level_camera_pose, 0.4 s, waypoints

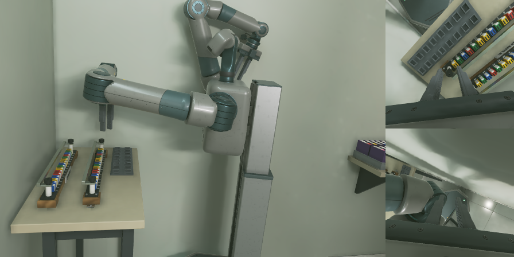R 239 129 1646, -32 94 8, 86 26 43, 30. L -368 393 1407, -1 100 -1, -40 -1 -92, 38. Base. Camera 545, 2 25 97, 100 -9 0
R560532661468594508586526543030 L408598602499600499460499408038 B500500500

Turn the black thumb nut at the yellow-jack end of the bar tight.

R560532661468594508586526544030 L428589587500600500460500408038
